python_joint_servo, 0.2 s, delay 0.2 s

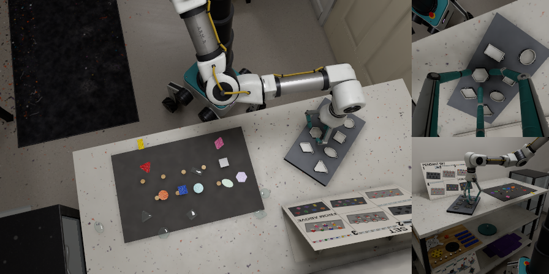R joints 39 19 -57 84 42 -94 43, 569 -88 46, 0 0 -100, 99 11 0, 50, tips 0 -32 199, 27 16 199, -27 16 200. Torso joints 531. Base. Camera 544 -661 1242, -21 22 -95, 74 67 -1
arm.servo_j([0.681, 0.324, -0.993, 1.469, 0.725, -1.635, 0.750])
arm.gripper.move(0.050)
arm.move_thumb(0.000, -0.032, 0.199)
arm.move_index(0.027, 0.016, 0.199)
arm.move_middle(-0.027, 0.016, 0.200)
torso.move(0.531)
base.move(0.000, 0.000, 0.000)

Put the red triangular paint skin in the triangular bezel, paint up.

arm.servo_j([0.682, 0.323, -0.993, 1.468, 0.725, -1.636, 0.750])
arm.gripper.move(0.118)
arm.move_thumb(0.000, -0.074, 0.204)
arm.move_index(0.064, 0.037, 0.204)
arm.move_middle(-0.064, 0.037, 0.204)
